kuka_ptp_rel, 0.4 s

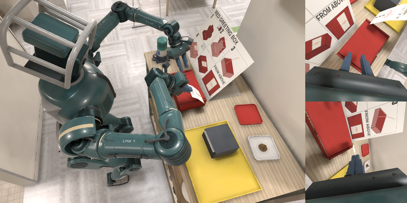R joints 116 28 -104 122 -121 81 9, 490 -64 179, 76 0 -65, 65 -1 76, 0. L joints 100 45 -94 95 -74 60 -17, 535 114 128, 23 -49 -84, -90 -43 0, 27. Torso joints 337. Base. Camera 217 -519 878, 12 53 -84, 97 -25 -2

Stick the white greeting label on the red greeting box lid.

R: PTP_REL {A1 -3.63, A2 -14.39, A3 -2.13, A4 -6.20, A5 -8.31, A6 4.23, A7 9.25}
R: GRIP(0.1)
L: PTP_REL {A1 0.01, A2 -0.07, A3 -0.03, A4 0.03, A5 -0.07, A6 -0.03, A7 0.10}
